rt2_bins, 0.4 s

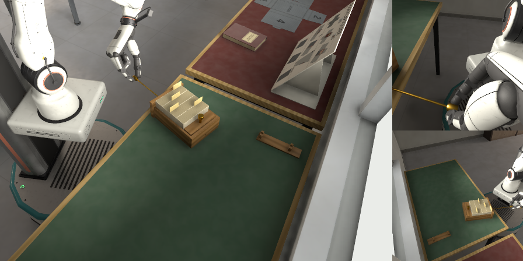R 335 145 786, 39 -29 -87, -61 -79 0, 1, tips 22 51 176, 22 83 178, 10 64 89, -14 61 79, -31 60 72. Base. Camera 635 -710 1567, -2 62 -79, 99 11 7

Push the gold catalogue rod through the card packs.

0 164 101 128 128 126 126 254 128 128 128 128 128 128 128 128 128 128 128 128 128 128 128 128 128 128
